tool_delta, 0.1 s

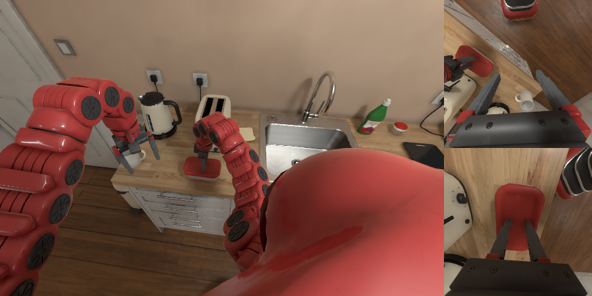R -81 697 499, -10 100 2, -13 0 -99, 31. L -254 498 366, 0 100 0, -79 0 -61, 80. Camera 773, 0 76 65, 100 0 0

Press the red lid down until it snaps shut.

R501500501500499500500 L501500500500500500500
